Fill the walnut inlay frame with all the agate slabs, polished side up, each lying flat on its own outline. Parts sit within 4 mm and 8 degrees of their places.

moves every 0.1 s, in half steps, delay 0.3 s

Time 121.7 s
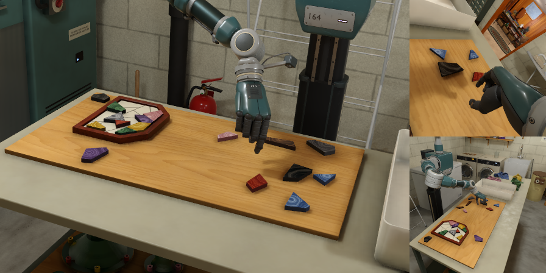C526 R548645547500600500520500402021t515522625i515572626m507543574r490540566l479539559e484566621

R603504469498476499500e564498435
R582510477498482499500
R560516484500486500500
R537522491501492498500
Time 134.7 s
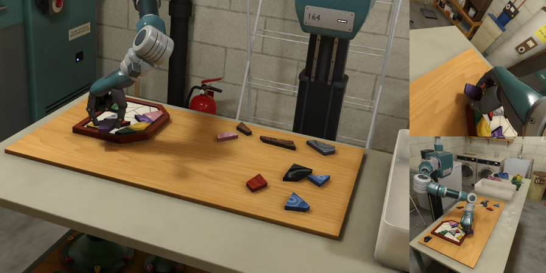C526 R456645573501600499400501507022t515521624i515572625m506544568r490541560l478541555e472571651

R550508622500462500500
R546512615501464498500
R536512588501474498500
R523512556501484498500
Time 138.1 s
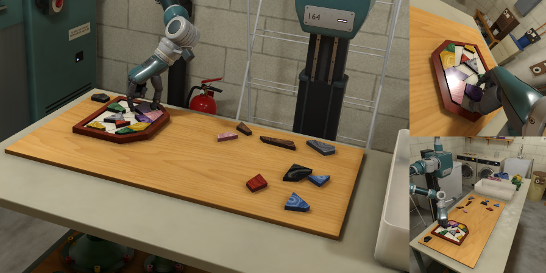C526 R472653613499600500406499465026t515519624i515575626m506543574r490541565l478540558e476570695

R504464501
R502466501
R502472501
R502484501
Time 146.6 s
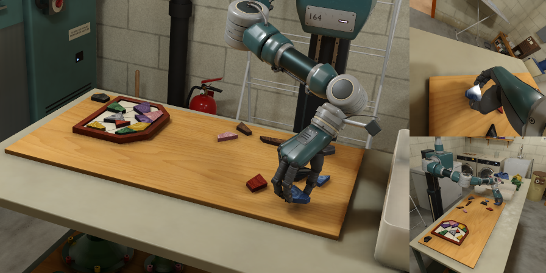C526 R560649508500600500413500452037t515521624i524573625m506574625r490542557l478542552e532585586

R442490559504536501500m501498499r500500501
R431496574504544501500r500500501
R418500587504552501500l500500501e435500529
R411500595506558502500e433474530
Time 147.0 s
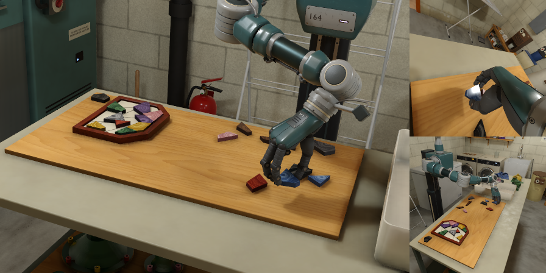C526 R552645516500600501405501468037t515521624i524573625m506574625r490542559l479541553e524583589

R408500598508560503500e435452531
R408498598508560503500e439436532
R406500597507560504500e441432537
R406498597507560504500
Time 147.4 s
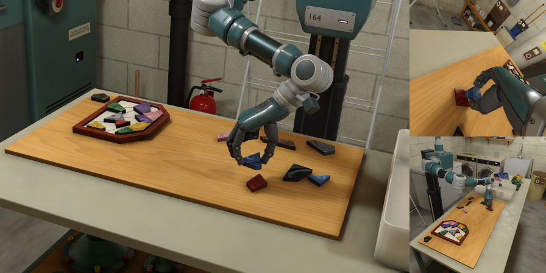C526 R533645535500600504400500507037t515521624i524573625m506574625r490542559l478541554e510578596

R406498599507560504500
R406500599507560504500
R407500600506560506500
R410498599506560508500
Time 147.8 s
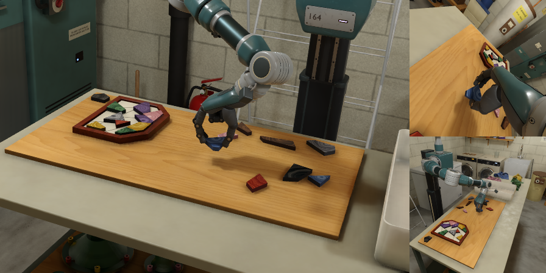C526 R514645556500600508413496548037t515521624i524573625m506574625r490542559l478541554e496570606

R410498599506560508500t501504500i499498500r500500501
R408500598506560508500
R409500596506558508500
R412500593506556508500
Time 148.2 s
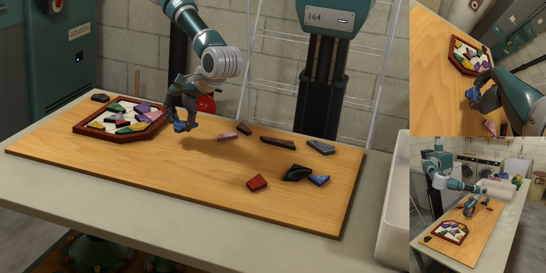C526 R493645577500599512442490581038t515521624i524573625m506574625r490542560l478541554e483571622

R421500585506550508500
R433500575506544508500
R449504559504534506500
R463508542503526505500
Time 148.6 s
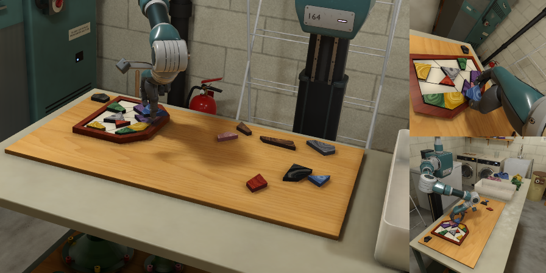C526 R474645597500599516480485597038t516521625i524573626m506574625r490542560l478541554e475572639

R478508527501516504500
R489508513501508503500e501458484
hold
R500498500
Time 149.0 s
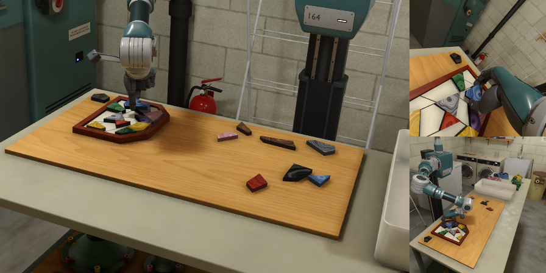C526 R465647606500598518500482598038t516521625i524573626m506574625r490542560l478541554e473573647

hold
hold
hold
hold
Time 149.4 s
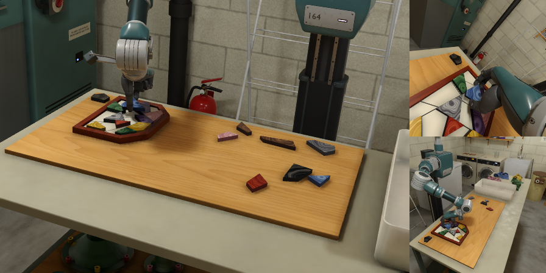C526 R465648607500598518501482598038t516521625i524573626m506574625r490542560l478541554e474567644

hold
hold
hold
R504498499
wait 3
R504500499499500502500
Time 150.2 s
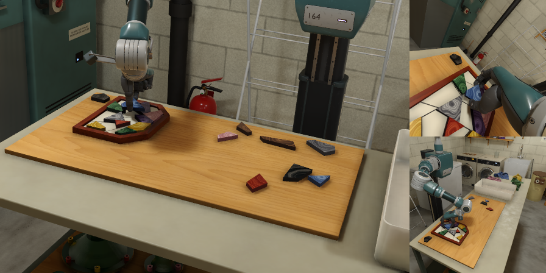C526 R465648607500598518501482598038t516521625i524573626m506574625r490542560l478541554e474567644

R505502497499500504500
R503504499
R502506501
R502508501e501496490
R504508501
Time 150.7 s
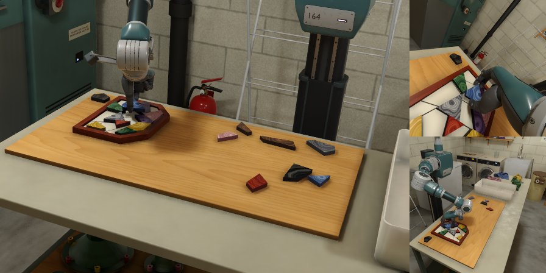C526 R465648606499598518501482598038t516521625i524573626m506574625r490542560l478541554e474568643

R504508499
R504510501
R502508501
R502504501
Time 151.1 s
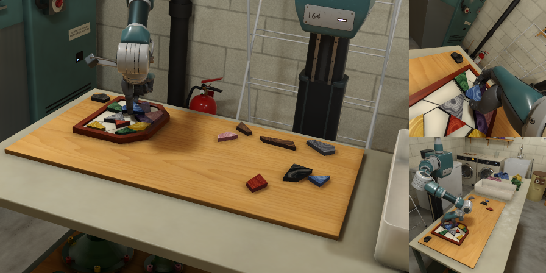C526 R465650606499598518501482598038t516521625i524573626m506574625r490542560l478541554e474567642

hold
hold
Rt500504499m500499500
Rt500501500i500499500
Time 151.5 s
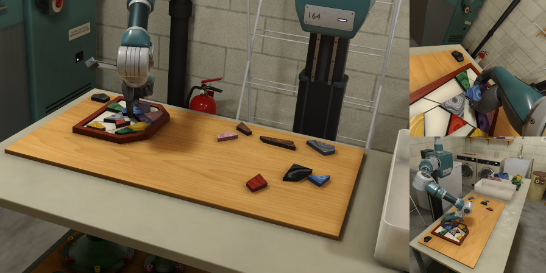C526 R465652606499598518501482598038t516521625i524573626m506574625r490542560l478541554e474568641

Rt500499500i500501500m500501500
Rt500498500i500502500m500501500
Rt500498500i500502500m500502500
Rt500497500i500503500m500503500
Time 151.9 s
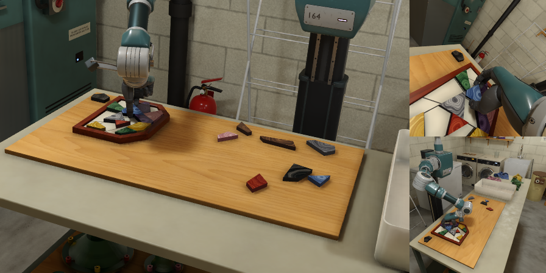C526 R465652606499598518501482598039t516520625i524573626m506575625r490542560l478541554e474568641

Rt500496500i500504500m500503500r500500501l500500501
Rt500497500i500503500m500501500r500499503l501499502
Rt500499500r500498503l501498503
Ri499500500r500498503l501499503
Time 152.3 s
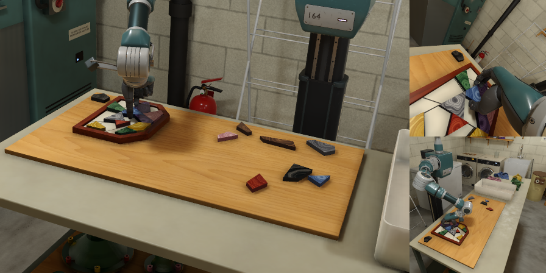C526 R465652606499598518501482598045t516517625i524577626m506578625r490542560l478541554e474568641

Rr500500502
Rr500500502l500500502
hold
Rr500500501
Rt499500500r500500501
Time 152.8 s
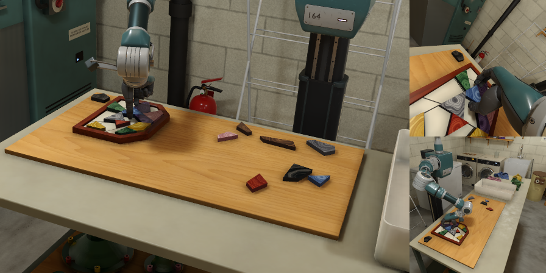C526 R465652606499598518501482598047t516516625i523578626m506578625r490540565l479539559e474568641

hold
R504492501
R504482501
R504468501
R501460503
R502464501
R504476501
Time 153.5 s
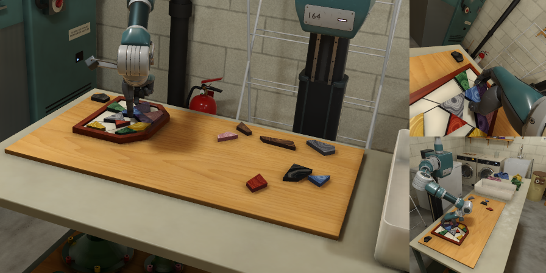C526 R465650606499598518501482598047t515516625i523578626m506578625r490540566l479539559e474567643

R504486501
hold
hold
hold
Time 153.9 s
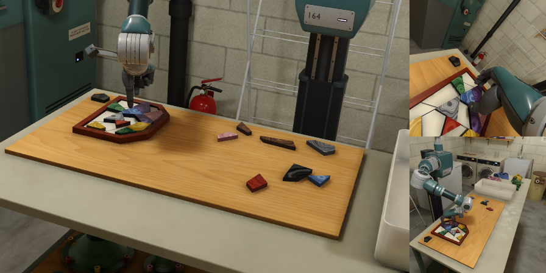C526 R465643606499598518501482598047t515516625i523578626m506578625r490540566l479539559e473564644

B498497500
B493490500
B486479501
B480469502
B475462502
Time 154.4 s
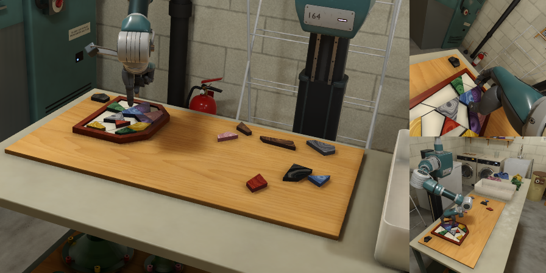C526 R465643606499598518501482598047t515516625i523578626m506578625r490540566l479539559e472564646

B473459501
B473459502
B475463502
B480470502
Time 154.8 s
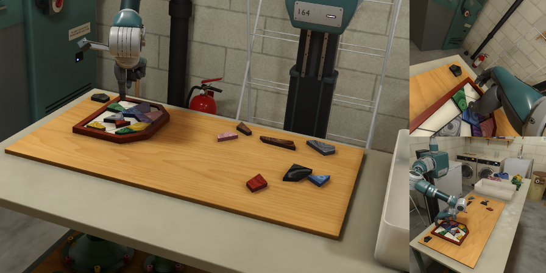C526 R456643620499598518501482598047t515516625i523578626m506578625r490540566l479539559e463564660

B486479501
B493490500
hold
hold
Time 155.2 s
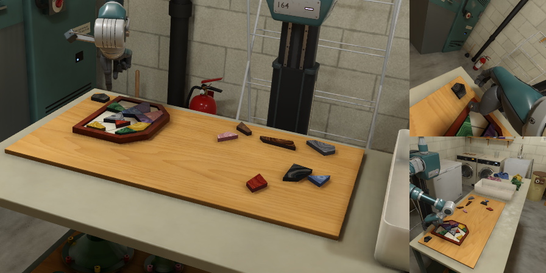C526 R446643634499598518500482598047t515516625i523578626m506578625r490540566l479539559e454564672

hold
hold
hold
hold
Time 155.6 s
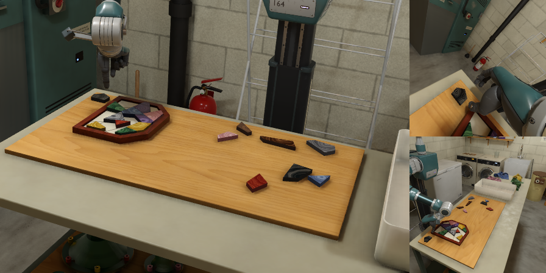C526 R446643634498598518500482598047t515516625i523578626m506578625r490540566l479539559e454564673

hold
hold
Rt500501500i500499500
R507498498500498500500t501509499i500495499m500496499r500500499
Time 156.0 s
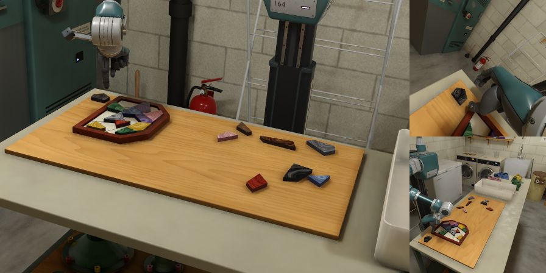C526 R445643635499598518501482598047t515516625i523578626m506578625r490540566l479539559e453564673

R515498492500492500500t500503500i500497500m500498500r500501500
R527498484500484500500t501510498i500495499m500495499r500500499
R541500472502474501500t500498500i501500500m500500501r500500501
R558500460502466501500i500501500
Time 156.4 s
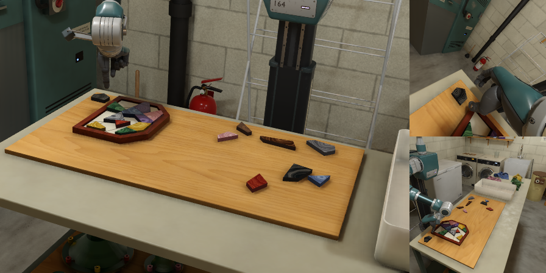C526 R446643635499598518499482598041t515520624i523575625m506576625r490540566l479539559e454564673

R575500447503454499500
R587500436503444499500i500501500
R598500427504436499500
R608500422504432499500t500499500e554486408
